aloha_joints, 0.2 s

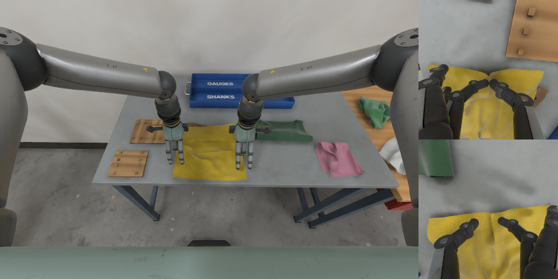R joints 99 21 -126 93 -57 6 -19, 540 -132 37, 2 -1 -100, -100 -1 -2, 35, tips 0 -27 145, 23 100 131, 0 26 147, -23 103 129. L joints 99 21 -125 92 -58 7 -18, 544 131 43, 1 0 -100, 100 1 1, 0, tips 0 11 144, 23 -78 145, 0 -6 144, -23 -78 145. Torso joints 808. Base. Head 0 54. Camera 129 0 665, 58 0 -82, 0 -100 0
[1.733, 0.363, -2.186, 1.613, -1.005, 0.114, -0.323, 0.00, 0.000, 0.011, 0.144, 0.023, -0.078, 0.145, 0.000, -0.006, 0.144, -0.023, -0.078, 0.145, 1.729, 0.364, -2.196, 1.627, -0.995, 0.096, -0.333, 0.28, 0.000, -0.027, 0.145, 0.023, 0.100, 0.131, 0.000, 0.026, 0.147, -0.023, 0.103, 0.129, 0.808, 0.000, 0.000, 0.000, -0.001, 0.949]

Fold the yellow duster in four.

[1.732, 0.363, -2.186, 1.613, -1.005, 0.114, -0.323, 0.00, 0.000, -0.001, 0.138, 0.023, -0.078, 0.145, 0.000, 0.010, 0.136, -0.023, -0.078, 0.145, 1.728, 0.364, -2.196, 1.626, -0.994, 0.096, -0.333, 0.33, 0.000, -0.030, 0.145, 0.023, 0.102, 0.129, 0.000, 0.029, 0.147, -0.023, 0.103, 0.129, 0.808, 0.000, 0.000, 0.000, -0.003, 0.949]
